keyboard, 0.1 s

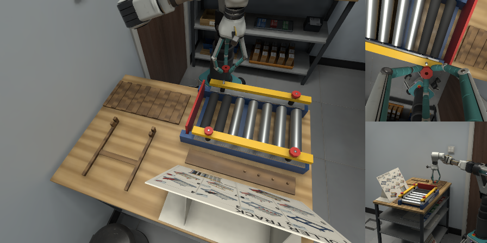R 132 506 587, 0 100 0, -84 0 54, 25, tips 0 -17 199, 16 11 199, -18 10 199. Base. Camera 683, -6 82 57, 100 7 0

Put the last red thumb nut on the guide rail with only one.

> x15
